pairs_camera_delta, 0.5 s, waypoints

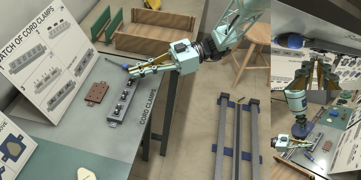R -1 -69 990, -95 30 -1, 22 69 -69, 7. Camera 726, 0 -70 -71

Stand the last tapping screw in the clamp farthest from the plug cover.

position x=-1 y=+6 z=+9 rotation rx=+1.6 ry=+0.2 rz=-0.1 grip=-7
